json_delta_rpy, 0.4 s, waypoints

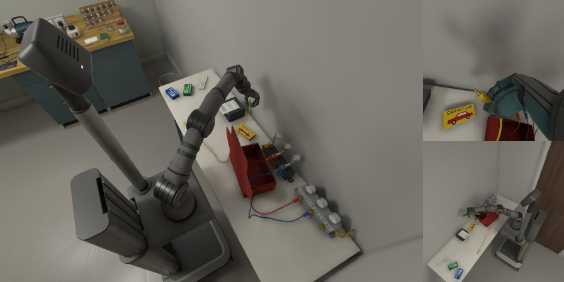R 577 278 232, -8 9 -99, 81 -57 -12, 7, tips 13 28 104, 21 49 105, 5 47 105. Base. Camera 86 -365 1042, 22 54 -82, 89 -45 -6

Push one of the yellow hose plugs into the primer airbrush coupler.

{"arm": {"position": {"x": -36.9, "y": -123.7, "z": 13.1}, "rotation": {"roll": -1.1, "pitch": 2.8, "yaw": -28.0}, "grip": 0.00, "thumb": {"thumb_x": 1.3, "thumb_y": 15.6, "thumb_z": -5.8}, "index": {"index_x": -1.9, "index_y": -8.3, "index_z": -3.1}, "middle": {"middle_x": -0.6, "middle_y": -6.7, "middle_z": -3.1}}}
